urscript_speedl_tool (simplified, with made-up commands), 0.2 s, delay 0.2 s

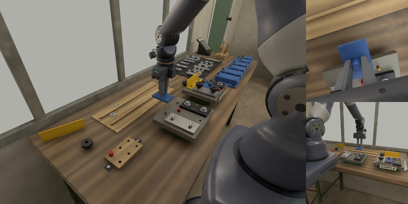R 50 326 589, -1 100 0, 60 1 80, 19. Base. Camera 438, 1 54 84, 100 -2 0

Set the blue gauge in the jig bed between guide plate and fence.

speedl(in_tool([-0.227, -0.018, -0.013, 0.00, 0.00, 0.00]), a=5)
rq_move(255)
set_base([0.000, 0.000, 0.00])
